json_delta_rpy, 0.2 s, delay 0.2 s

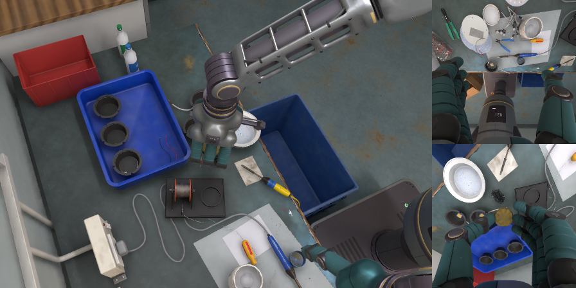R 704 -563 919, 0 0 -100, 58 82 0, 46, tips 0 -39 232, 37 36 234, 0 36 234, -37 35 234. L 650 -60 1068, 0 0 -100, 0 -100 0, 202, tips 0 120 232, 37 -117 234, 0 -117 234, -37 -117 234. Camera 950 -197 1867, -25 -35 -90, -90 42 8

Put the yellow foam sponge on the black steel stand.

{"right": {"position": {"x": 15.1, "y": 40.9, "z": -1.4}, "rotation": {"roll": -0.2, "pitch": 0.2, "yaw": 7.1}, "grip": 0.22}, "left": {"position": {"x": 0.0, "y": 0.1, "z": 0.0}}}
